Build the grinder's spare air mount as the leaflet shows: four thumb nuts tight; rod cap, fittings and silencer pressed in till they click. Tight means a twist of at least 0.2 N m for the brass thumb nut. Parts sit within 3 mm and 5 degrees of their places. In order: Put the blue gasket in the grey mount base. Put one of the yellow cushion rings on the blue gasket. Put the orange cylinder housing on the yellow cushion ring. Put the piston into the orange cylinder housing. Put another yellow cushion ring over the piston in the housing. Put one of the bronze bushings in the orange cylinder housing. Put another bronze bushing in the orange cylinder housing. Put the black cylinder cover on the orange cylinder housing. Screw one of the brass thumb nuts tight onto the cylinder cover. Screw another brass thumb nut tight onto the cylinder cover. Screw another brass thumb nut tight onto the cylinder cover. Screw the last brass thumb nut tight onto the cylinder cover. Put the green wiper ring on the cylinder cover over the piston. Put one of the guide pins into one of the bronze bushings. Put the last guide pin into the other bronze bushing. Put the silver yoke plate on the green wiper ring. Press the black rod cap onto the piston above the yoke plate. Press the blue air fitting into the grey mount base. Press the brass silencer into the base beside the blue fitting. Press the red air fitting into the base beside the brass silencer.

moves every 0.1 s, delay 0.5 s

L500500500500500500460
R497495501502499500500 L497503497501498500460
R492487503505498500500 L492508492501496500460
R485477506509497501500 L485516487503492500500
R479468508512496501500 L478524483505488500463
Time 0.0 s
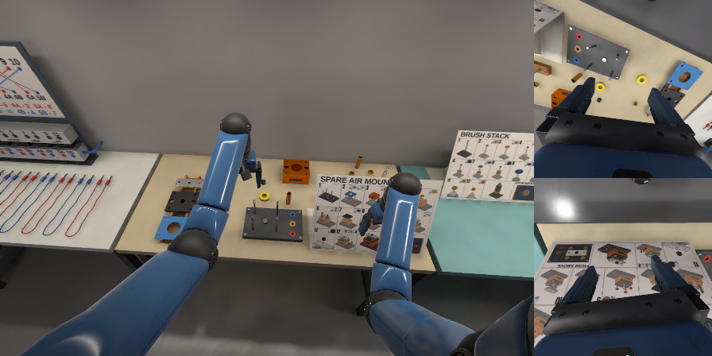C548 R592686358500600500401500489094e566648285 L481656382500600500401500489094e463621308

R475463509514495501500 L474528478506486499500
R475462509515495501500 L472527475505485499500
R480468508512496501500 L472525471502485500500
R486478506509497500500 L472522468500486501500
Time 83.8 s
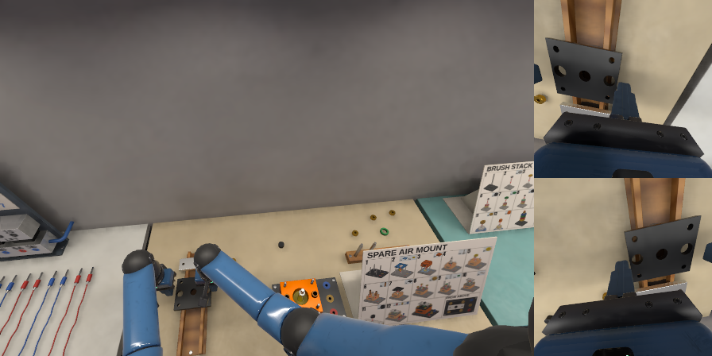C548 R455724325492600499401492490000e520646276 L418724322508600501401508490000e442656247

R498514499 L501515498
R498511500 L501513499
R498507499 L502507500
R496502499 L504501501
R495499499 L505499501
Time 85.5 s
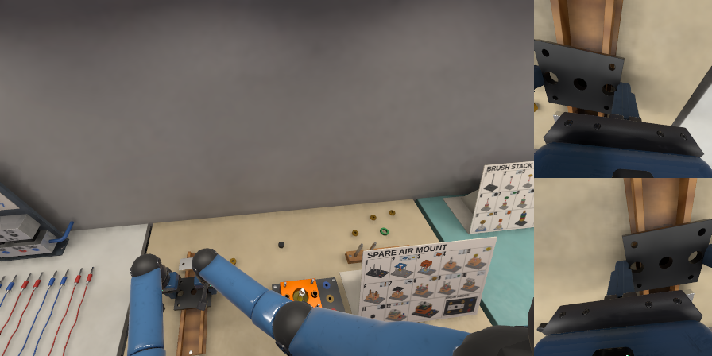C548 R454730325495600499401495489000e516643279 L420730322505600500401505490000e442656247

R515461498 L532464498
R522467497 L539470498
R529476496 L545479498
R533483496 L550486497
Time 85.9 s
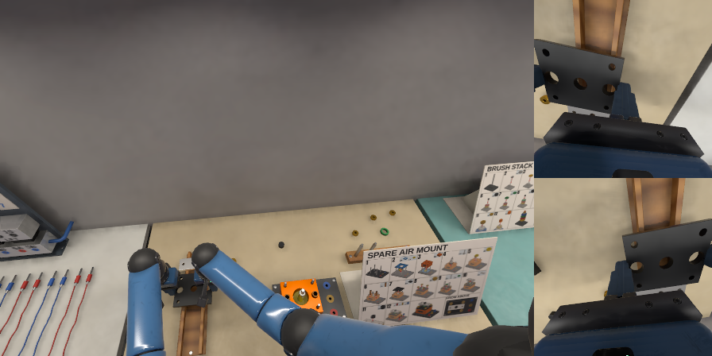C548 R457719324495600499401495490000e521647275 L423719321505600501401505489000e444656244

R536487496 L552489497
R536488496 L552490497
R536489496 L552491497
R536490496 L552491497
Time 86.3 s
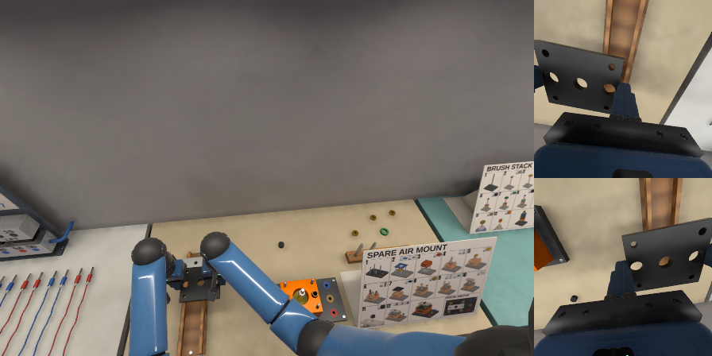C548 R467704324495600499401495490000e529651270 L433703320505600501401505489000e445657242

R536491496 L552491498
R536492496 L552492498
R537494496 L553494498
R538495496 L554495498
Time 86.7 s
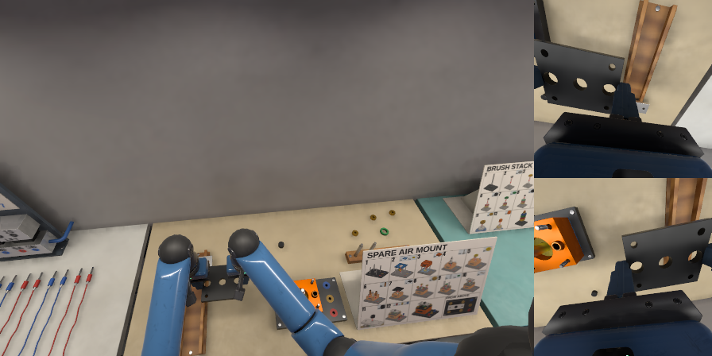C548 R486698322494600499401494490000e540655263 L451698319505600500401505489000e445657240

R537497496 L553496498
R537498495 L553497498
R538499495 L554497498
R537499496 L553497498
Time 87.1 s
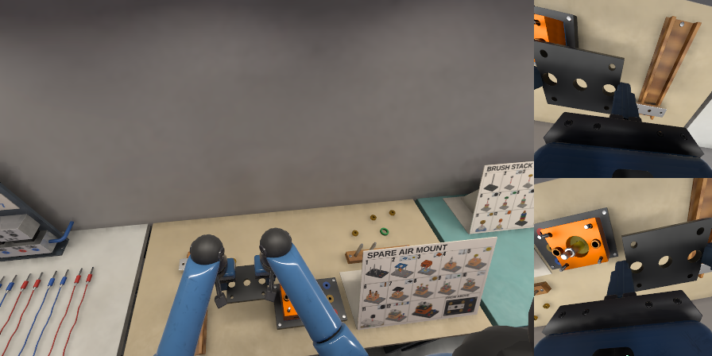C548 R505695320494600499401494490000e549656255 L471695317505600500401505489000e447657242

R533499496 L549497498
R526500496 L542498499
R515503497 L531501500
R505506498 L521503501
